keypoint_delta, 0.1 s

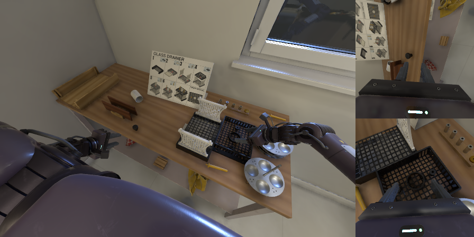R 342 591 373, -40 78 48, 76 0 65, 88. L -290 551 324, 32 71 63, -32 71 -63, 34. Base. Head 27 50. Camera 666, 0 77 63, 100 0 0

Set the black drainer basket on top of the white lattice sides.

R499503501 B500500500
